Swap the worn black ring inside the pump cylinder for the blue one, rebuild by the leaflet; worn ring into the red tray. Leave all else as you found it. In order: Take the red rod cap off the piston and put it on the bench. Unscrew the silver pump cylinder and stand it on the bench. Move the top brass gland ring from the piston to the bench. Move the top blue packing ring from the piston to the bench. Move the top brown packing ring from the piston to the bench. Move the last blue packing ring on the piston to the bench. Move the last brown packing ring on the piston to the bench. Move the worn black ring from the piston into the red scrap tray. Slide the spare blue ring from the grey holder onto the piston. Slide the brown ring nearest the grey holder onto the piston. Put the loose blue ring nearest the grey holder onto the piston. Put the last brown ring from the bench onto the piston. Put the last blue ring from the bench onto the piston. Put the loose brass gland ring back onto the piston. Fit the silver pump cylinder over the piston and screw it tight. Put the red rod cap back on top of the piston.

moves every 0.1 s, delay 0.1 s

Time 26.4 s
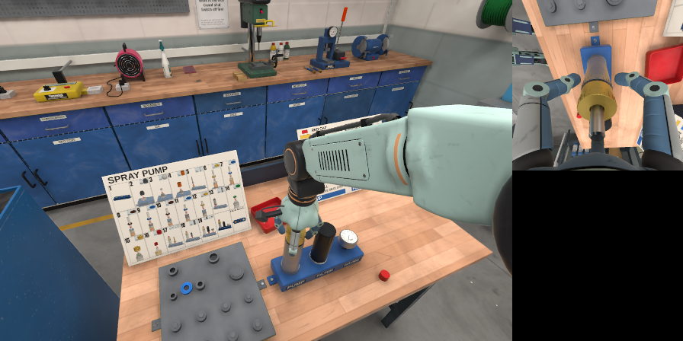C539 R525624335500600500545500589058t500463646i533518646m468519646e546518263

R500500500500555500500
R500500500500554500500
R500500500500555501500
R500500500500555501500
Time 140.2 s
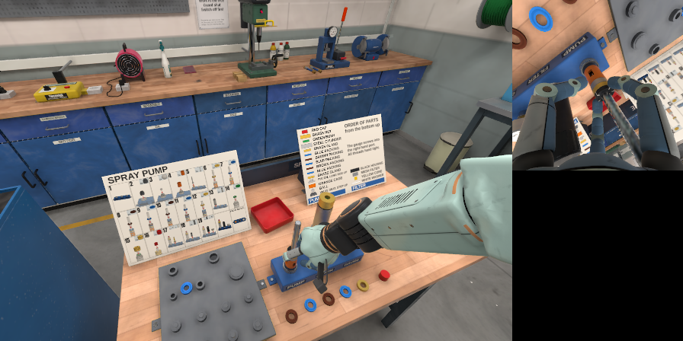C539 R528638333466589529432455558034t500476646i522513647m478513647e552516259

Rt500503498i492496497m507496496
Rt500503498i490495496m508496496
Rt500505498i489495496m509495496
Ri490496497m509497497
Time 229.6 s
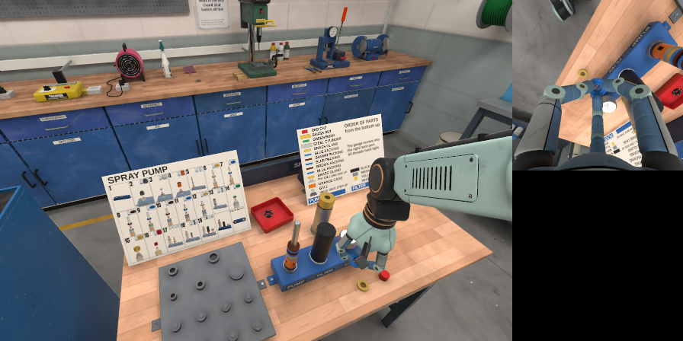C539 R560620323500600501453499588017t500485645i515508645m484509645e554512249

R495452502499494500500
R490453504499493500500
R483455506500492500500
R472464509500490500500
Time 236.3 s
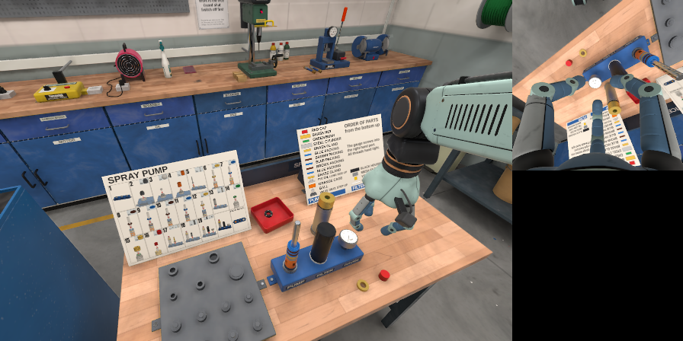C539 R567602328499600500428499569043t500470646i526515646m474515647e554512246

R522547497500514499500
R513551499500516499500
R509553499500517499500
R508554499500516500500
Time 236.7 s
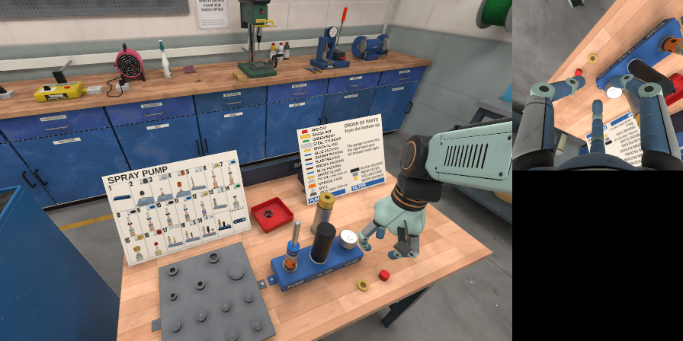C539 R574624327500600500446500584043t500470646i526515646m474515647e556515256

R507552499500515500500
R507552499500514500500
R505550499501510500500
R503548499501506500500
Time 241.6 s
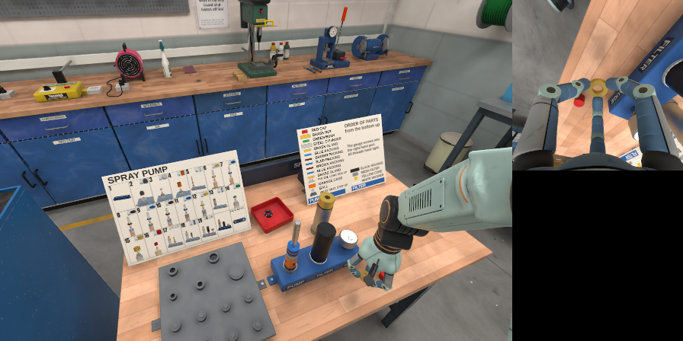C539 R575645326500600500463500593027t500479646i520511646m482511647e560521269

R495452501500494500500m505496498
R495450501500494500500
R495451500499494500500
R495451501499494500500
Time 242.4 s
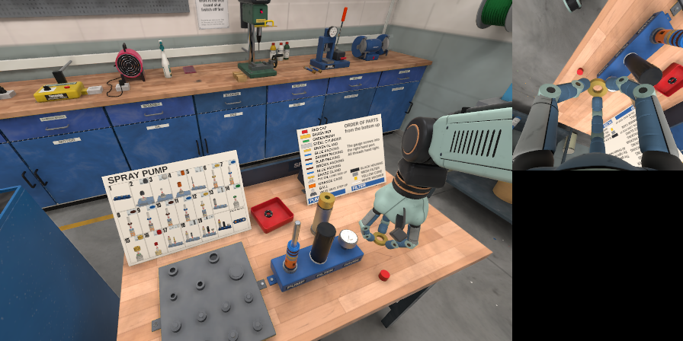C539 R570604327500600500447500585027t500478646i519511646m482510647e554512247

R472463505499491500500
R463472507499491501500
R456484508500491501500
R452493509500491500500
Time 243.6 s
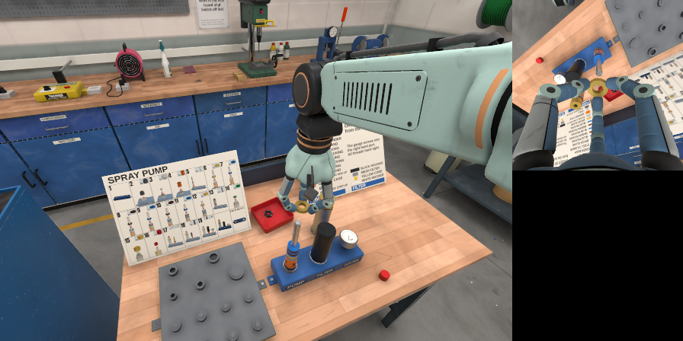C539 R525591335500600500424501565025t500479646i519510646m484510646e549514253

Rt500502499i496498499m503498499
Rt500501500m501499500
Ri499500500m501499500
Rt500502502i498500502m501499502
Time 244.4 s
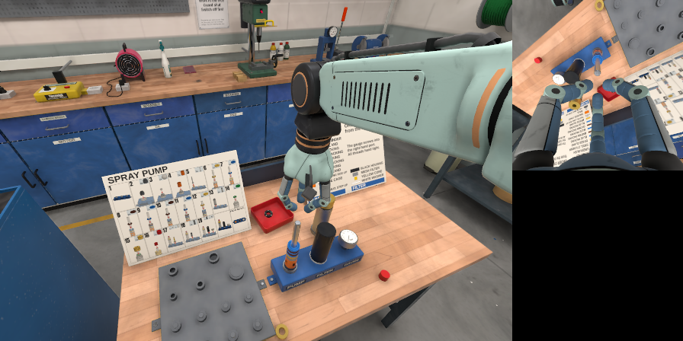C539 R525591335500600500424500565014t500485647i514508647m488507647e549514254

Rt500505500i495497500m505497500
Rt500505500i495497500m504497500
Rt500505500i495497500m505497500
R500500498t500493500i506503500m493504500
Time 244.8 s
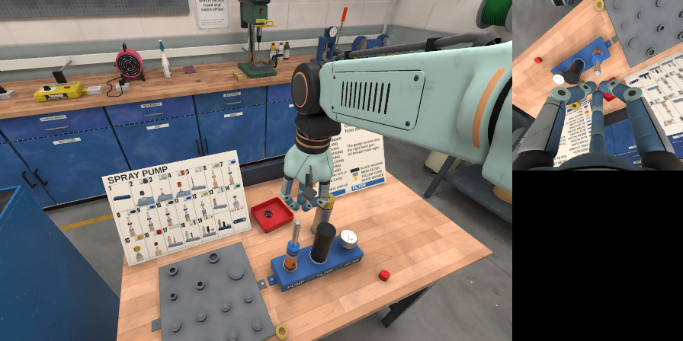C539 R525591335500600500424500565002t500491647i508505647m493504647e549514254

R499502493500498500500t500481500i516510500m483510500
R497503485500494500500i516509499
R494505472500490500500t500488500m488507500
R492507462500486500500
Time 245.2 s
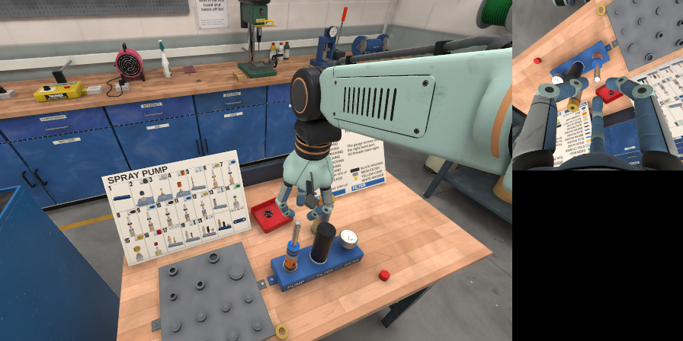C539 R524593328500600500418500558036t500473647i522513647m477513647e550512248

R490508456500483500500
R490510454500482500500i501501500
R490515454500483500500
R491522458499483500500
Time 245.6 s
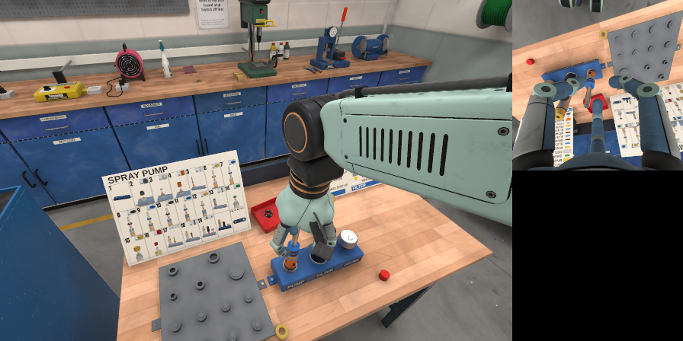C539 R519598309500600501406500535040t500472647i524514646m475514647e556510234

R492532467499485500500
R494541477499488500500
R497547488499490500500
R499549496500493501500
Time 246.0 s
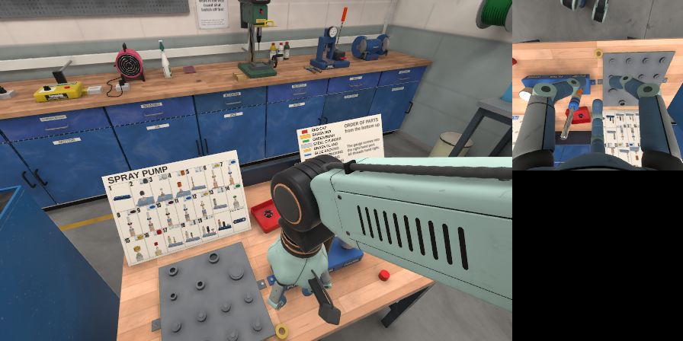C539 R517618298500600500401500515041t500472647i525514646m475514647e556510234

R500549499500495501500
R500550500500495500500
R499551500500495500500
R499549500500495500500
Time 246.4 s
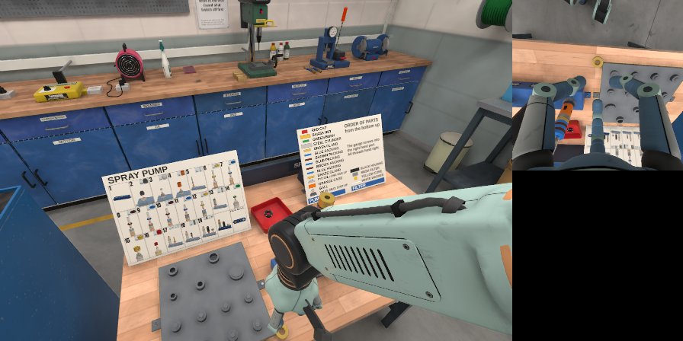C539 R517637298500600500400500508041t500472647i525514646m475514647e549512247

R500547500500495500500
R500542500501496500500
R500532500501497500500
R500518500500498501500
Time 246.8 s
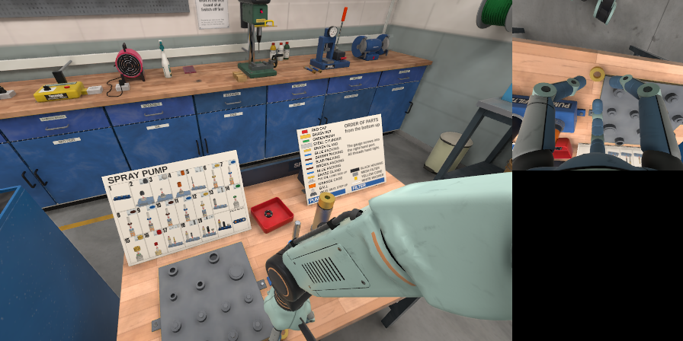C539 R517656298500600500400500501041t500472647i525514646m475514647e542518261

R501508500
hold
R500500500
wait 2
R500505500
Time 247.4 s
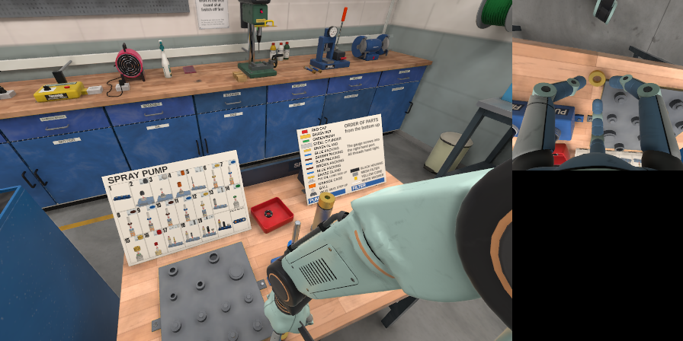C539 R517657298500600500400500501041t500472647i525514646m475514647e541519263

R500510500
R500515500
R500518500
R500515500
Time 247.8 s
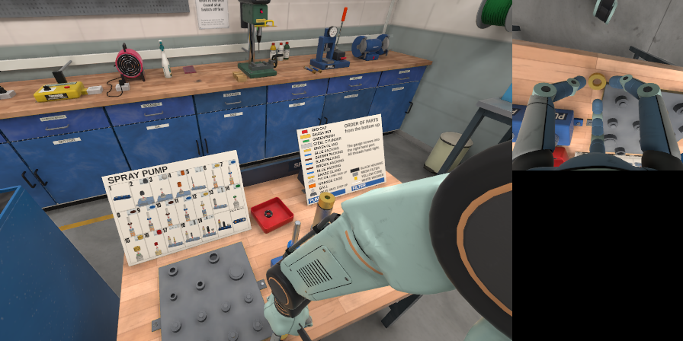C539 R517663298500600499400500501041t500472647i525514646m475514647e538522269

R500509500
hold
hold
hold
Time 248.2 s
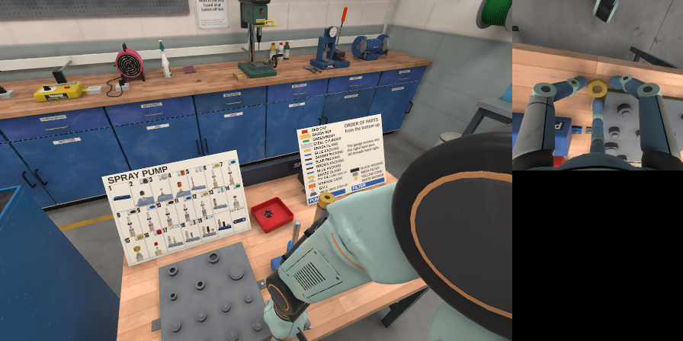C539 R517665298500600500400500501040t500472647i525514646m475514647e537523270

Rt500505500i496498500m505497500
hold
Rt500505500i496498500
Rt500505500i496497500m505497500
Rt500505500i496497500m505497500
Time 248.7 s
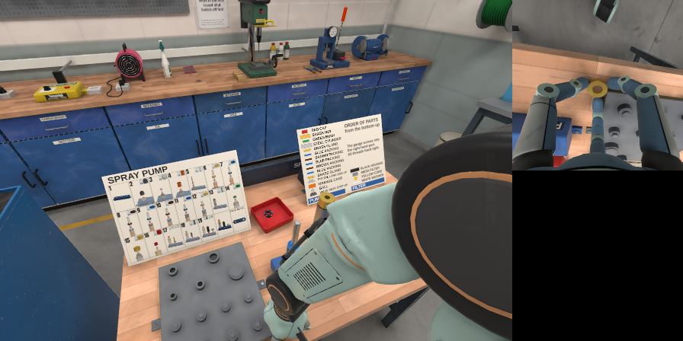C539 R517665298500600500400500501032t500476647i521512646m480512647e537523270

Rt500506500i496497500m505497500
Rt500502499i498499499m503498499
Rt500505497i494497497m506496496
hold
R500500500m506497497
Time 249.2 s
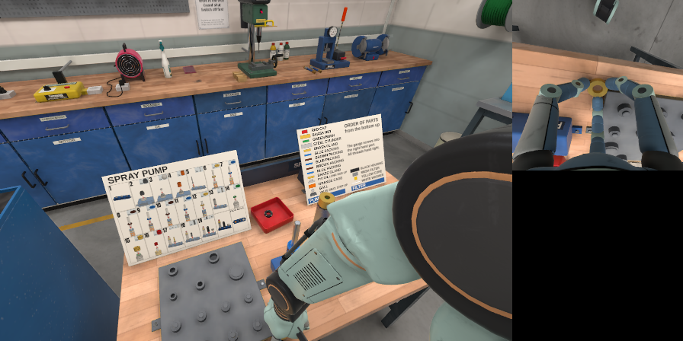C539 R517665298500600500400500501027t500478646i519511646m482510646e537523270

R500498500i495497498
R500496500t500504499i496498499m505498499
R500494500i497498499m504498499
hold
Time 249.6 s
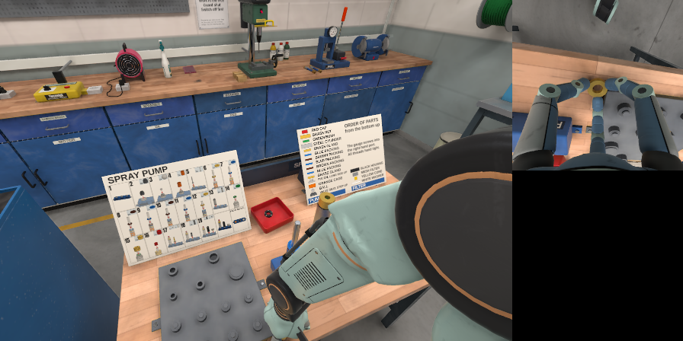C539 R517664298500600500400500501025t500478646i517510646m483510646e538522269

R499499500i498499499m503498499
Rt500502500i498499499
Rt500502501i498499501m502498501
Rt500502501
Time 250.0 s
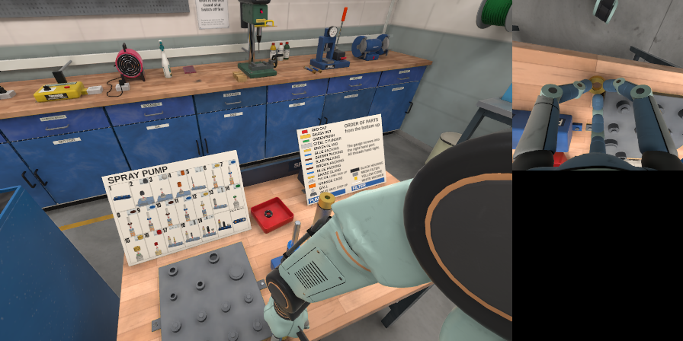C539 R517664298500600500400500501017t500483646i514509645m487508645e538522269

Rt500503501m502499501
Rt500493501i507504501m491505501
Rt500489500i511506500m487508500
Rt500489500i512507501m485508500
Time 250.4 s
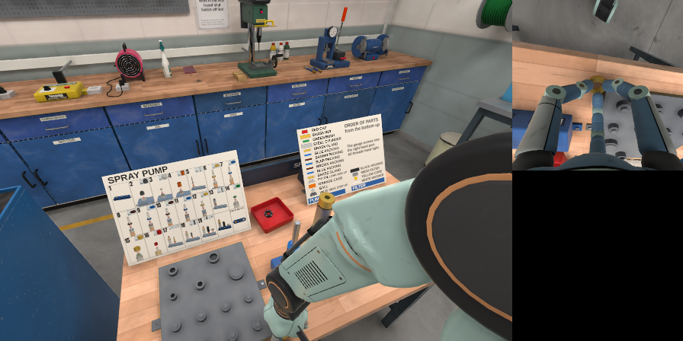C539 R517664298500600500400500501021t500481647i516510646m485509646e538522269

Rt500495499i506503500m493504500
Rt500499500i501500500m499500500
Rm502499500
hold
R501503499
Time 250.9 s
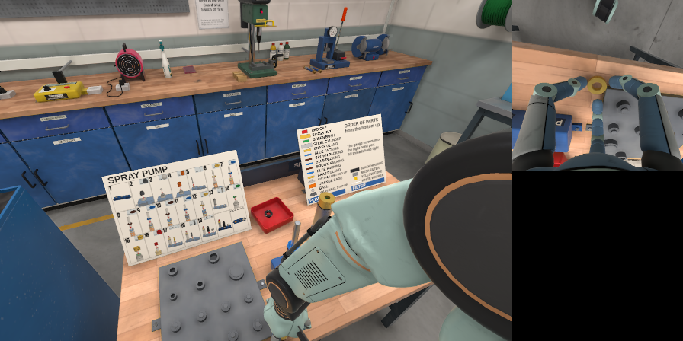C539 R517664298500600500400500501038t500473647i524514647m476514646e538522269

R501505499i499500500
R501504500
hold
hold
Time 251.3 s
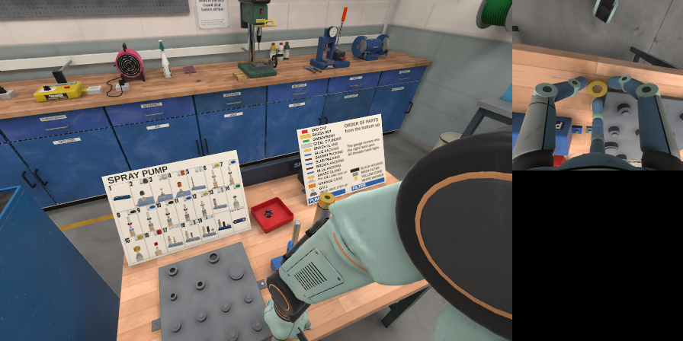C539 R517665297500600499400500501037t500473647i523513646m477513646e538523270

hold
R500501500
hold
hold
hold
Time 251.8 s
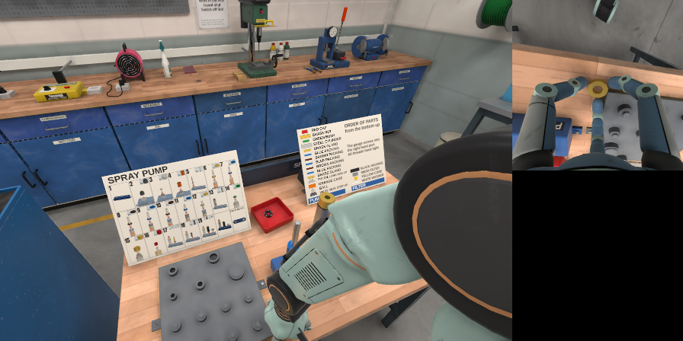C539 R517665297500600500400500501037t500474647i523513646m477513646e537523270

Rt500505500i496497500m504498500
hold
Rt500505500m504498500
Rt500505500i496498500m504498500
Rt500501500i499500500m504498500
Rt500503499i497498499m502499499
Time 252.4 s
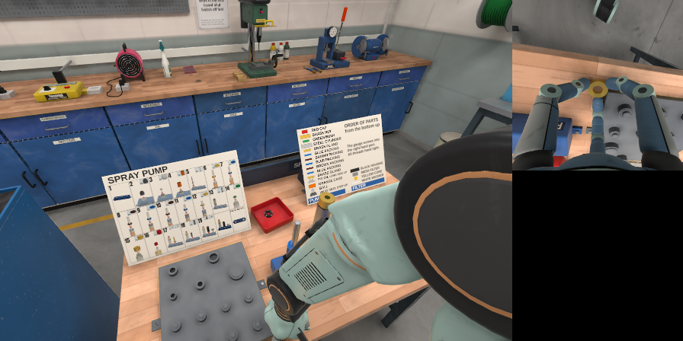C539 R517665297500600500400500501028t500478647i520511647m481511647e538523270

Rt500504498i495497498m504498498
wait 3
R500499500
R500498500
R500497500
R500495500
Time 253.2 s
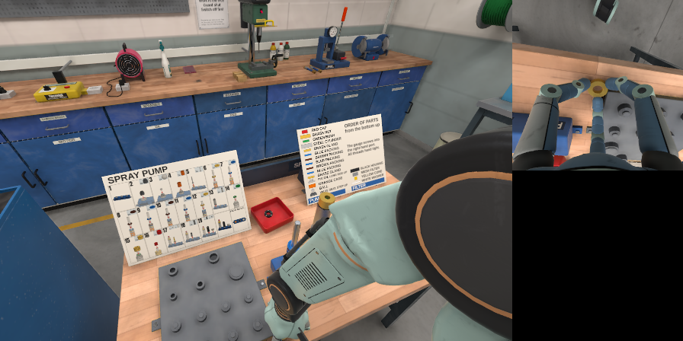C539 R517665298500600500400500501026t500479647i519511647m482511646e538522269

R500492500
R499489500t500502499m502499499
R497486500m501499500
R494484501t500502501i498499501m501499501
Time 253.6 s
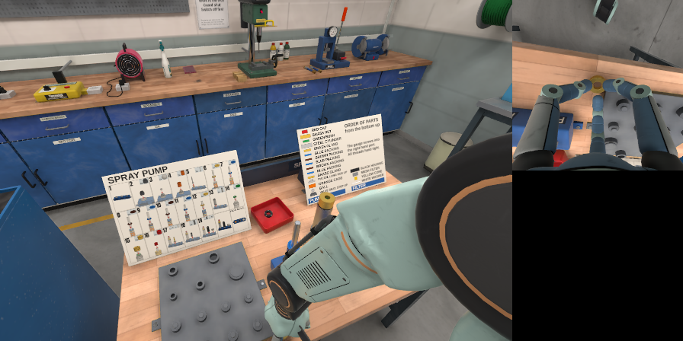C539 R517660297500600500400500501019t500483645i515509645m485509645e540520265

R486489503m501499502
R477496503t500502501i498499501m502499501
R473501504t500504501i497498501m503498501
R474502504t500504500i496498500m504497500
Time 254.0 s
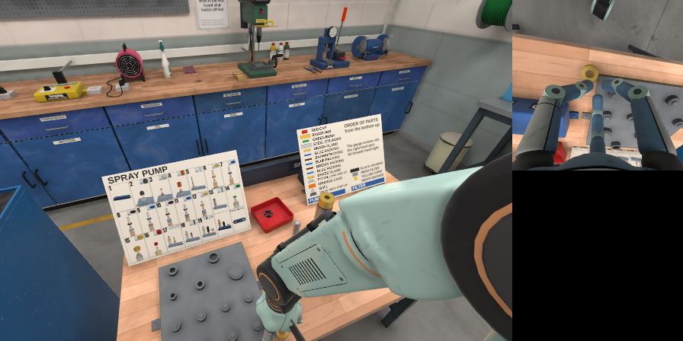C539 R508657299500600500400500501014t500485646i513508647m486508647e537520265

R484501503t500505500i496497500m504497500
Rt500505500i495497500m505497500
Rt500505500i496497500m505498500
R500500500t500503500i498499500m502499500
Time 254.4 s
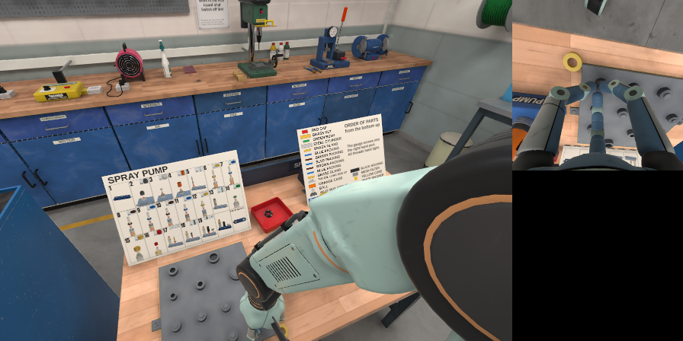C539 R504657300500600500400500501003t500491647i508505647m491505647e535521266

R503500500t500485500i513507500m488507500
R508501499t500482500i516509500m485509500
R513501498t500484500
R515501498t500492500i508505500
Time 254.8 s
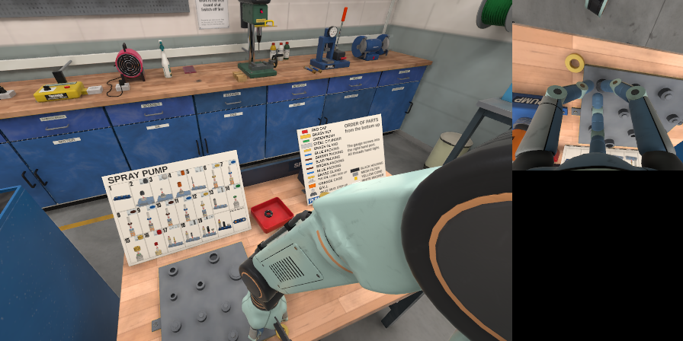C539 R506658299500600500400500501027t500478647i518510647m482511647e536521266

R516501498
R516501498
R515501498
R514501498
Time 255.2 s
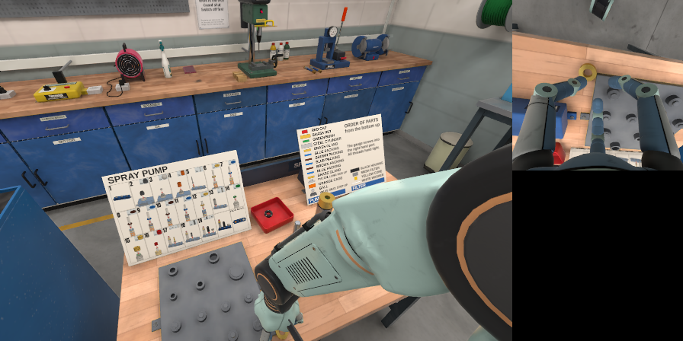C539 R513658299499600500400499501038t500473647i523514647m477514647e539520265

R509500499
hold
hold
R501501500
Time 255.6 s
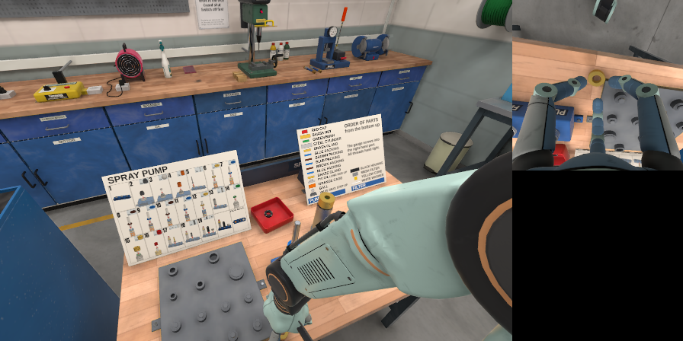C539 R516658298499600500400500501038t500473647i524514647m477514647e540519264

R502506499
R503510499
R503512499
R502512500
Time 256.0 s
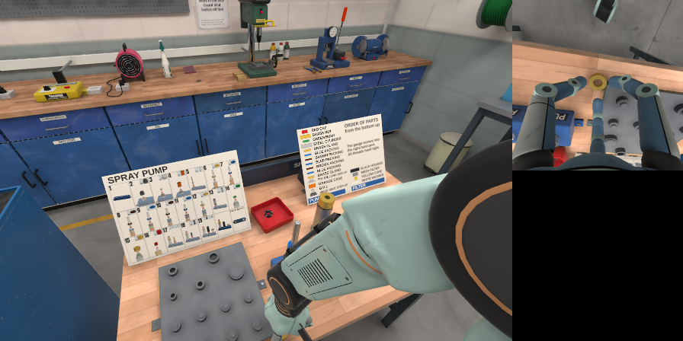C539 R518662298500600500400500501038t500473647i524514647m477514647e539521267

R501511500
R500507500
R500504499
hold
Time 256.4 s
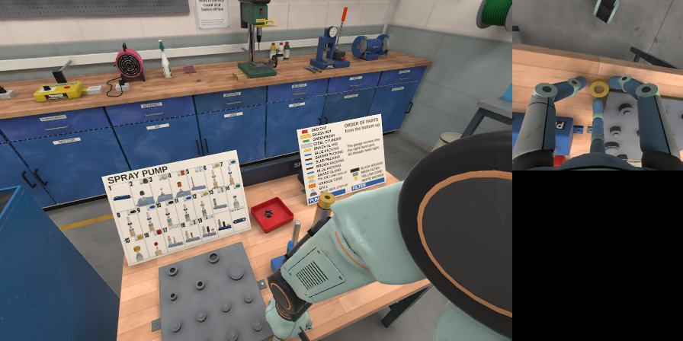C539 R518665297500600499400500501038t500473647i524514647m477514647e538523270

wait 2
R499500501
R498500501
R498500500
R499501500
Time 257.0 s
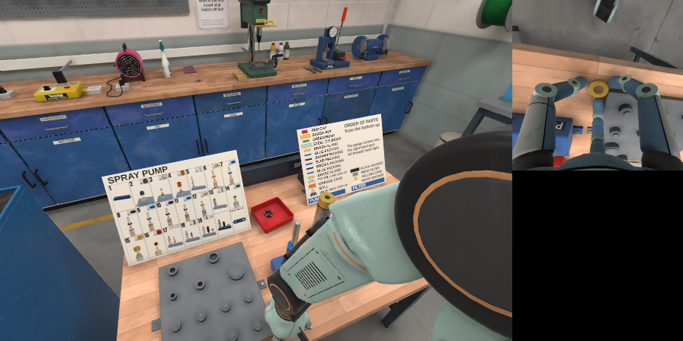C539 R517665298500600500400500501038t500473647i524514647m477514647e538523270

hold
R500502500
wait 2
R500501500
R500500500t500505500i495497500m505497500
hold
Rt500506500m505497500
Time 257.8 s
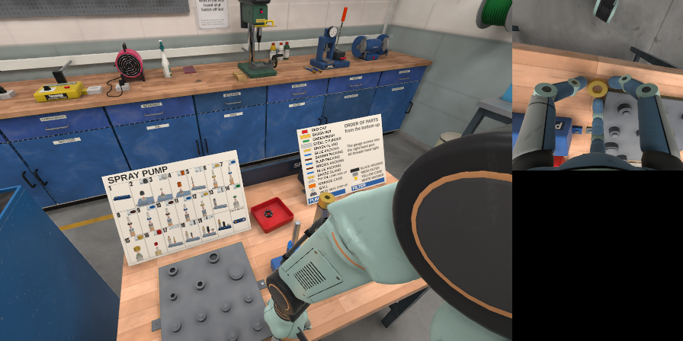C539 R517665298500600500400500501031t500476647i521512647m480512647e537523270

Rt500506500i495497500m505497500
Rt500502499i498499499m502498499
Rt500505498i493496497m507496497
Rt500508496i489494494m511493494
Ri490494495m510494495
Rt500506497i492495496m508496496
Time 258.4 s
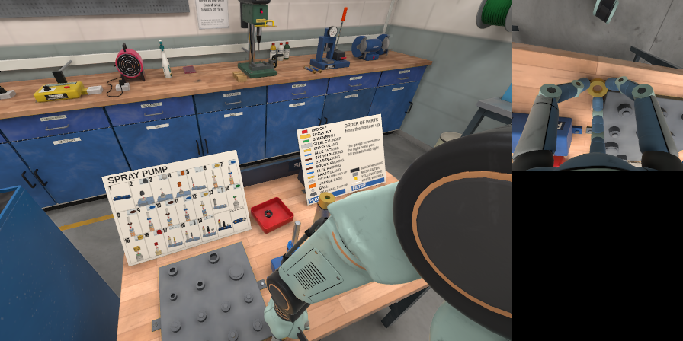C539 R517665298500600500400500501026t500479647i518511646m482510647e537523270

hold
Ri493495497
Rm507496497
hold
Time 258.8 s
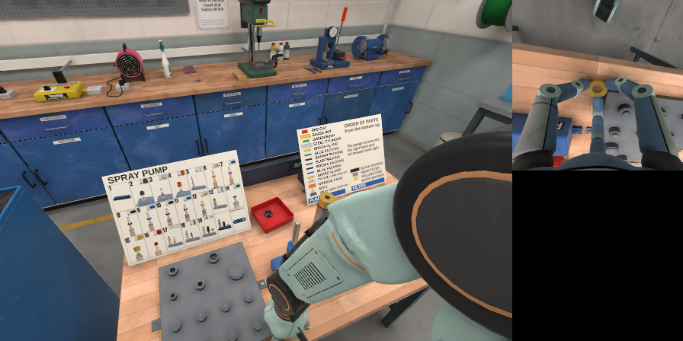C539 R517665298500600500400500501026t500478646i519511646m483511646e537523270

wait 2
R500499500
R500498500
R500497500
R500497500
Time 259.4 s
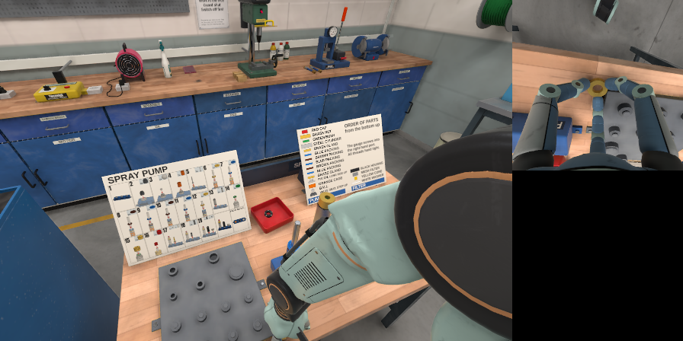C539 R517665298500600500400500501025t500478646i518510646m483511646e538522270

R500497500t500505498i496498498m505496497
Ri496498498m504497498
Rt500503499i495498498m505497498
hold
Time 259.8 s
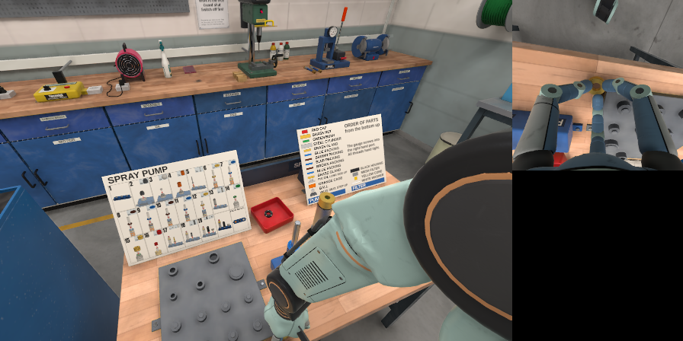C539 R517664298500600500400500501018t500482645i515508645m486508645e538522269

hold
R500498500m505497497
R501497500
R500497500t500504499m506497497
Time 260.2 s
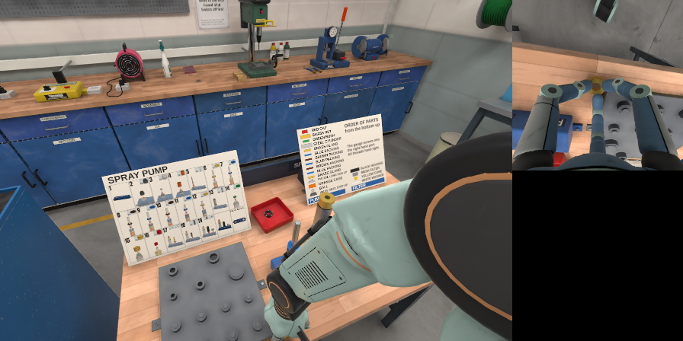C539 R517663298500600500400500501017t500482645i515508645m486508645e538522268

R500497500i494497497
R500497500
R500498500
R500499500t500504498
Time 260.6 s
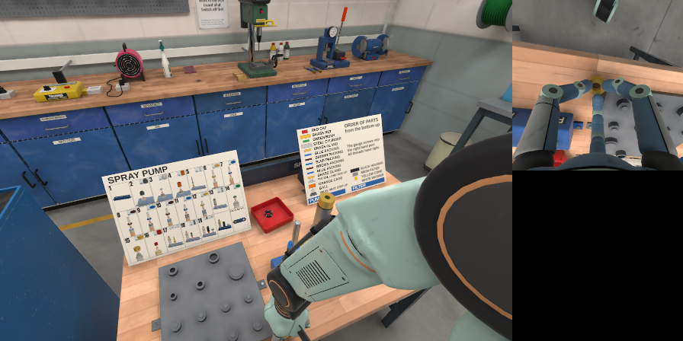C539 R517662298500600500400500501017t500482645i515508645m486508645e539521267

Rm506496497
hold
hold
R500495500t500505498i493497497m507496497
R499490500m507496496
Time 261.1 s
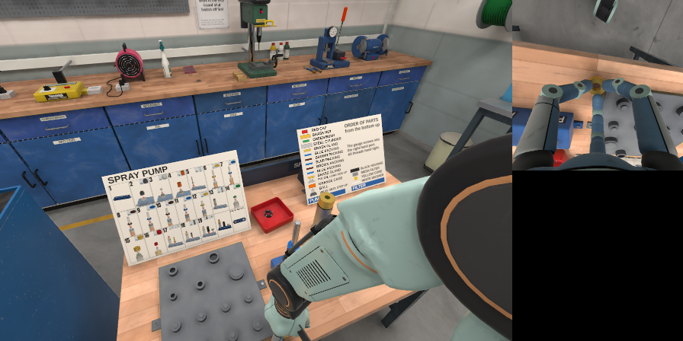C539 R517661298500600500400500501017t500482645i515508645m486508645e539521267

R496487500
R491487501
R483492503
R476498504
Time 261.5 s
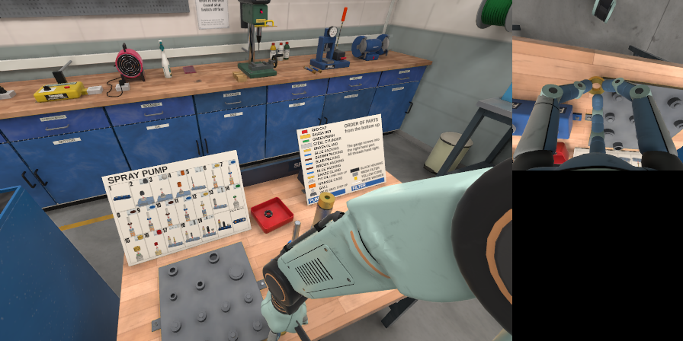C539 R513656298500600500400500501017t500482645i515508645m486508645e539519264

R474501504
R475501504
R482500503
R488500502
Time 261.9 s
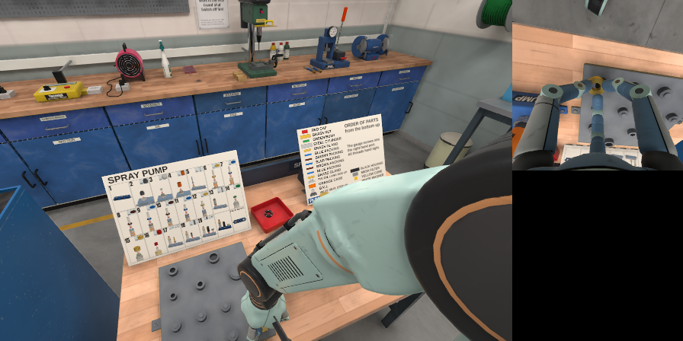C539 R503657300500600500400500501017t500482645i515508645m486508645e535521266

R494499501
R498500500
R500500500
hold
hold
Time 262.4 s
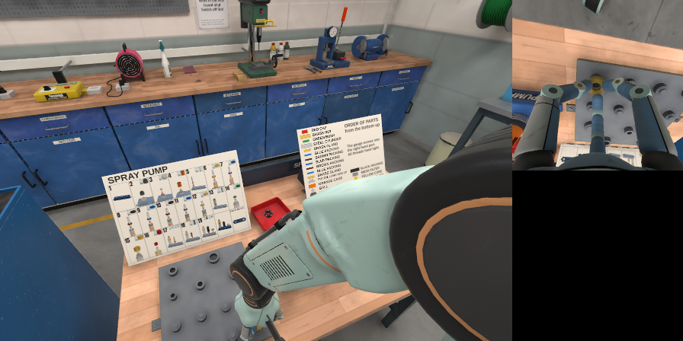C539 R501657300500600500400500501017t500482645i515508645m486508645e534521266

R500502500
R500505500
R500506500
R500505500
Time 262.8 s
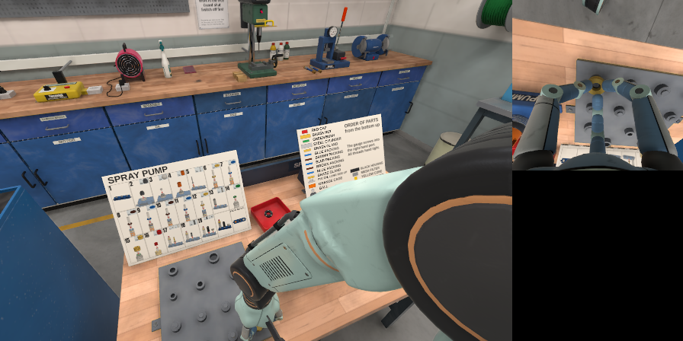C539 R501658300500600500400500501017t500482645i515508645m486508645e533522267

hold
R500501500
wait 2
Rt500503498i494497497m506496497
Rt500498500i500501499m500500499
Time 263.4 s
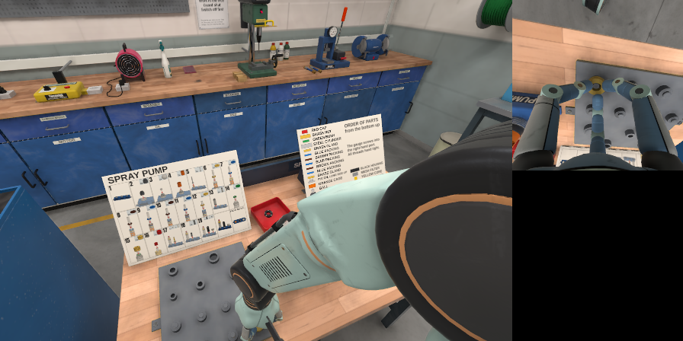C539 R501659300500600500400500501017t500482645i515508645m486508645e533522268

Rt500492501i507504501m493504501
Rt500490502i509506502m490506502
Rt500490502i509505502
Ri505503501
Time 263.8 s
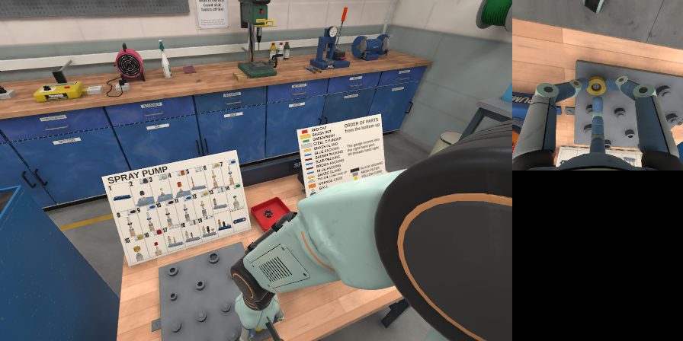C539 R501659300500600500400500501035t500473646i522513646m478513646e533522268

Rt500499500m498501500
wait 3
R501502500
R501504500
R501505500
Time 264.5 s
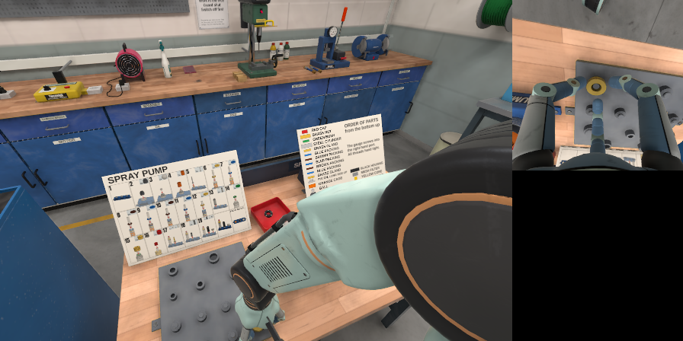C539 R502660300500600500400500501039t500472646i524514647m476514647e533523268

R501504500
R501503500
hold
hold
